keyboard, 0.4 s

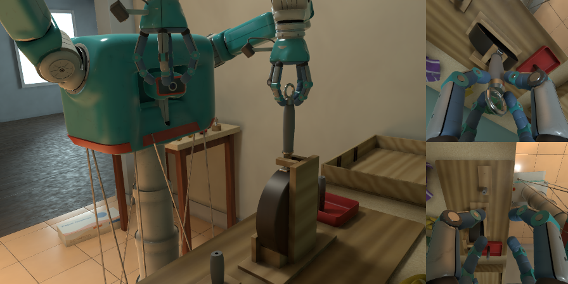R -82 50 629, -1 100 0, -3 0 100, 45, tips 0 -29 123, 29 0 123, 0 29 123, -29 0 123. L 159 118 751, 0 100 0, -67 0 74, 29, tips 0 21 123, 21 0 122, 0 -21 122, -21 0 122. Base. Camera 500, -1 26 96, 100 4 0

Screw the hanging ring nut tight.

R> x1 L> q46 z5 thumb 0 0 1 index 1 0 0 middle 0 -1 0
